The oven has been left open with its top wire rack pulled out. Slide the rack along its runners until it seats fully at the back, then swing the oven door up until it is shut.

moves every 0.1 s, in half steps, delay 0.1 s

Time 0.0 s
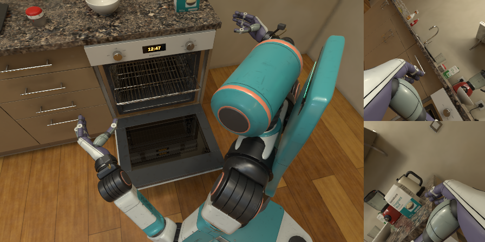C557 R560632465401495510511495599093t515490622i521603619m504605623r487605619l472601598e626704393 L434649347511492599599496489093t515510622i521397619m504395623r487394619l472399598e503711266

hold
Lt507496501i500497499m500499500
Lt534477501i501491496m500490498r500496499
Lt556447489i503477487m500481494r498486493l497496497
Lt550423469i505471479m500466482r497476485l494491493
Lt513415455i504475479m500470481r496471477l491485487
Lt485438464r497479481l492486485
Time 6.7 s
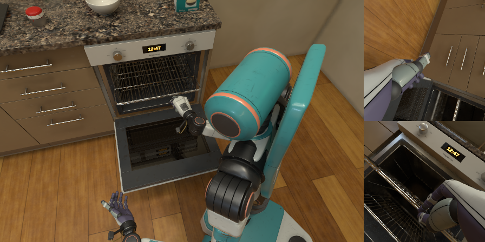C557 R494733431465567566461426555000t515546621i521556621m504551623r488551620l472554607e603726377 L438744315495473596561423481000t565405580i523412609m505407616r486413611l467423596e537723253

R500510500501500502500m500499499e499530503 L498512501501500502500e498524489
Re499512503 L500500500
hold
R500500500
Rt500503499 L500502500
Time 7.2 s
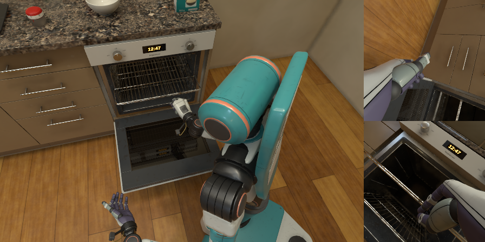C557 R493735431464566566462425554000t515545621i521556621m504551623r488551620l472554607e602730378 L438746315495472596562424481000t565405580i523412609m505407616r486413611l467423596e537726251

hold
R496500516 L504514500501500497500
R490500538 L510534497501500490500
R486502550 L516556495501500483500
R485502553 L525574495504500479500
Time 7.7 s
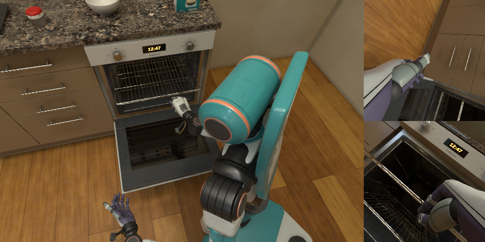C557 R492735435464566566462425555000t515545621i521556621m504551623r488551620l472554607e601730380 L439750315494472596559422481000t565405580i523412609m505407616r486413611l467423596e537726252

R484500559 L532586500504500475500
R484500563 L536594506504500472500
R480500572 L540596513503500470500
R478498580 L544594520502498471500
R478498580e475490556 L548590530503498473500
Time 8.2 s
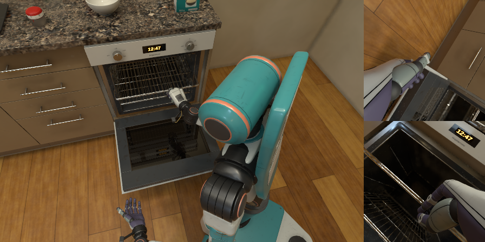C557 R487736452464566566462425555000t515545621i521556621m504551623r488550619l473553606e595730390 L448774316487470595539411477000t565405580i523412609m505407616r486413611l467423596e537728257

R482498571 L549588536503500473500e490508518
R485498558 L548580541501500474500e488506514
R487498545 L546570542500500477500
R491498536 L542556543500500481500
R493500527 L534544538500500484500
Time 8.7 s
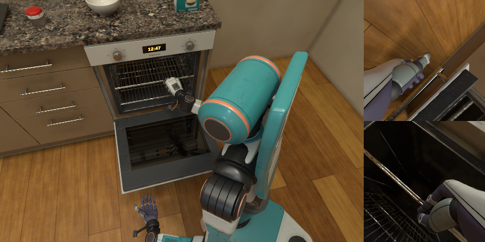C557 R482735470465566566462425555000t515545621i521556621m504551623r488549619l473553606e588728402 L461797326479472594516404475000t565405580i523412609m505407616r486413611l467423596e535731264

R496500521 L527530530498500489500
R496500516 L518520522500500493500
R498500515 L512512512500500496500
hold
hold
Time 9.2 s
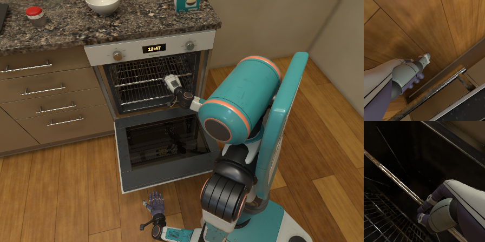C557 R481735474465566566462425554000t515544622i521556621m504548621r489546618l474550606e586727404 L467805333476474593507404475000t565405580i523412609m505407616r486413611l467423596e535732270

R507502491500498500500 L496508516
R517502469 L490516534
R531502442501498502500 L486514550
R547502430e559504458 L484512556
R565504434e576496460 L485504558
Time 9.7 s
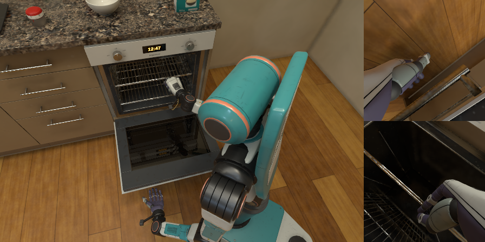C557 R485735468464565566462425554000t515545621i521556621m504550623r488551620l472554607e591728399 L465808340476474594507403475000t565405580i523412609m505407616r486413611l467423596e531733275

R580504443501498502500e588488460 L486494555
R590504456e596478462 L488482542
R596504469500498500500 L491474528
R600502480 L496470516
R602504488t500504499 L498466508
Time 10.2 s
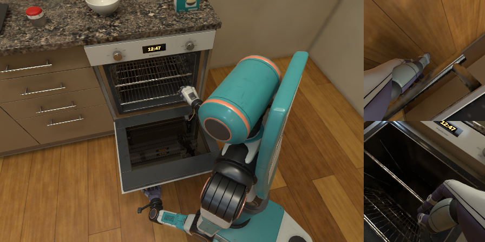C557 R507736454462565566462424553000t515545621i521556621m504550623r488551620l472554607e615724389 L462805352476474594507403475000t565405580i523412609m505407616r486413611l467423596e528734281

R602504495501500502500e589446470 L500458500e519496461
R602502500 L499448498500502500500e510494443
R603500504499498503500 L498428504501504502500l500504500e506488431
R604502506 L500414507500506500500t503504504
R604500506 L498398513500506500500l500507500
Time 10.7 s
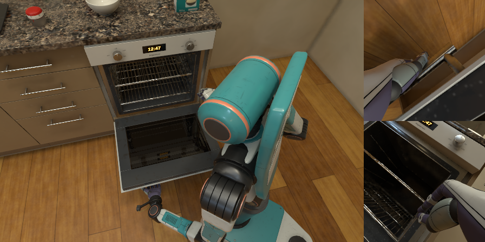C557 R535737453460565565462424553000t515545622i521556621m504551623r488551620l472554607e639708381 L462794352476475594506403475000t562401576i523412609m505407616r486413611l467418596e533732270

R602500507 L495388519500506500500t503505505
R596498508500500500500e548430483 L493384527500508500500t503505505l499509500
R587498506e545428494 L492384533500510500500t503505506l499510500
R574496503 L490386538t503506506l499510500
R559496502501500502500 L489388544503508501500t502506507l499510500
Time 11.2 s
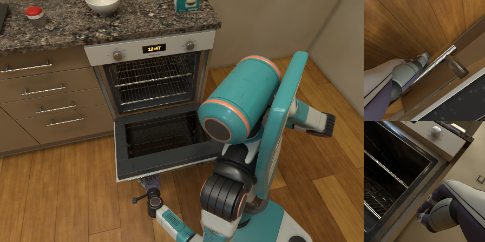C557 R562737454460565565462424552000t515545622i521556621m504551623r488551620l472554607e654689375 L461768355479477595505403478000t565402577i523412609m505407616r486413611l467420596e531727253

R543498502 L487390549501510502500t501506507l500509500
R531498501 L486390555501510502500t501506507
R516498500 L485392558501508502500l499506499
L483396561501508502500t501505506l499504499
L482400568501508502500
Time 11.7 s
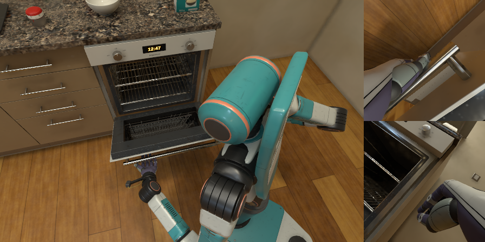C557 R572736455459564565462423552000t515545622i521556621m504551623r488551620l472554607e658680375 L459739367483478596504403478000t565405580i523412609m505407616r486413611l467427596e523728258

L482402571501508502500l499502500
L481406574498508501500t501504504l499501500
L480410577498508501500l499500500
L479416582499508503500l499500500
L476420586499508503500t502504503l499499500e421488586
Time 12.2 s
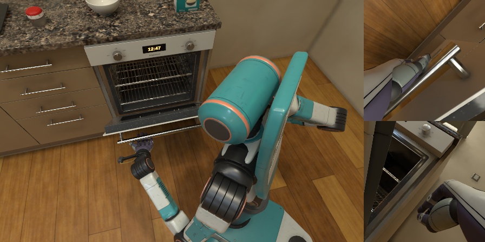C557 R572736455459564565462423552000t515545622i521556621m504551623r488551620l472554607e658680375 L455718382486479597502402479000t563405581i523412609m505407616r486413611l467427596e512731273

L477426590499508503500t503504502l499499500e414476583
L475430591499508503500l499498500e422470588
L474436594499508503500l501498500e432466594
L473442595498508504500t503503501l501498500
L474446597t503502501
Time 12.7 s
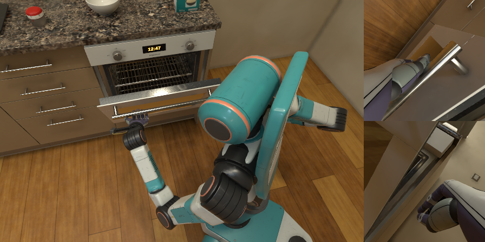C557 R572736455459564565462423552000t515545622i521556621m504551623r488551620l472554607e658680375 L449701405491479597501402479000t563405581i523412609m505407616r486413611l466425596e494726295

L474450597498506501500
L474458597498506501500t503501501
L476466593497506502500t503501501e461444576
L479474582t502501500e454442555
L482480568498504501500t503502500e459444541
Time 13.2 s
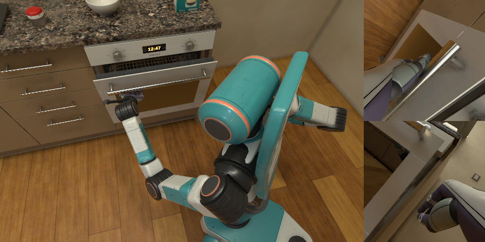C557 R572736455459564565462423552000t515545622i521556621m504551623r488551620l472554607e658680375 L443690430495480598500402480000t566406581i523412609m505407616r486413611l467424596e483713318

L484486556498504501500t501501500e466452529
L489492544t498499499e471458522
L491496531t497498499e476468514
L492496521e483476510
L494500510
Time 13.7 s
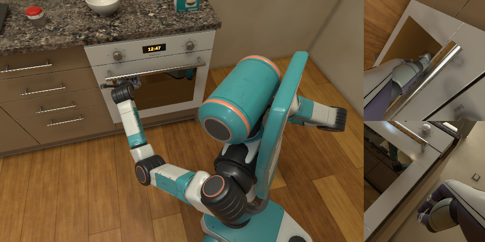C557 R572736455459564565462423552000t515545622i521556621m504551623r488551620l472554607e658680375 L439686445498481598500402481000t565405580i523412609m505407616r486413611l467424596e474700326

L500496504
hold
Lt500500501
Rt500503499m500500499r500501500l501499500 L503496501
Rt499489503i500510502m499513503r499514503l498509502 L503506498
Rt499464504i501529502m499536504r498535504l496530500 L504520491t500501501
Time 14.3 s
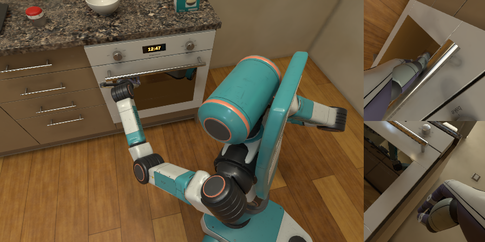C557 R572736455459564565462423552000t515545622i521556621m504551623r488551620l472553607e658680375 L438686446497481598500402481000t564404579i523412609m505407616r486413611l467424596e473700326

Rt500448500i500540499m500547501r500544500l498543493 L505528474
Rt500457497i500535495m501534498r501533498l502535491 L510526454
Rm501520496r501520496l502515494 L517520434t500500499
Rt502492498m500509498r500511497l502507496 L521514422
Rr500506498 L524508411500502500500e506538420
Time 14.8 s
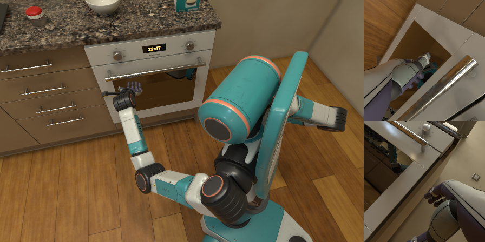C557 R572736455459564565462423552093t515492623i522601620m504601624r487600621l471598600e658680375 L441693437497481598501402481000t564405580i523412609m505407616r486413611l467424596e476707318

Rt500499500 L525504409e504532416
L522500415
L520500428e520528444
L517498446e530528468
L511498463e523518480
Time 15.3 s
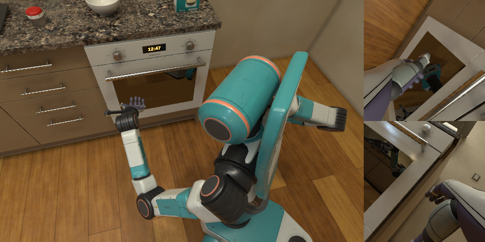C557 R572736455459564565462423552093t515490622i522603619m504605623r487606619l472601598e658680375 L448694412498481598500402481000t564404579i523412609m505407616r486413611l467424596e480718297

L505500481
hold
hold
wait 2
L500498500
L500496500
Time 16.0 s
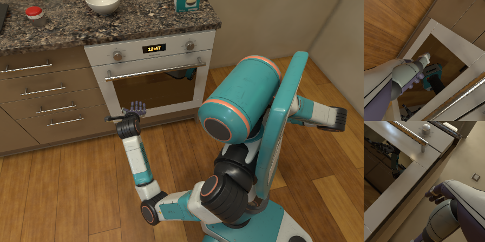C557 R572736455459564565462423552093t515490622i522603619m504605623r487606619l472601598e658680375 L449694409498481598500402481000t564404579i523412609m505407616r486413611l467424596e482719295

hold
hold
hold
hold
hold
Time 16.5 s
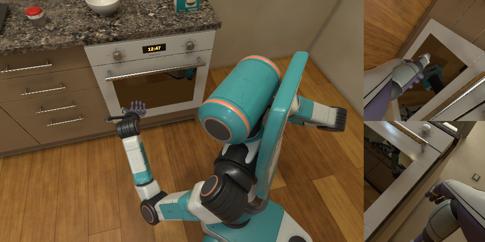C557 R572736455459564565462423552093t515490622i522603619m504605623r487606619l472601598e658680375 L449694409498481598500402481000t564404579i523412609m505407616r486413611l467424596e481718295

hold
hold
hold
hold
hold
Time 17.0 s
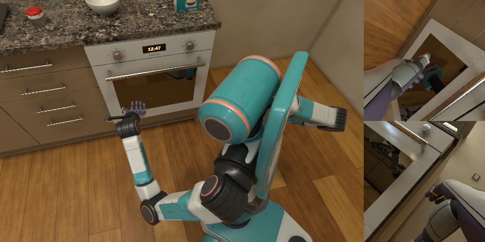C557 R572736455459564565462423552093t515490622i522603619m504605623r487606619l472601598e658680375 L449694409498481598500402481000t564404579i523412609m505407616r486413611l467424596e481718295

done
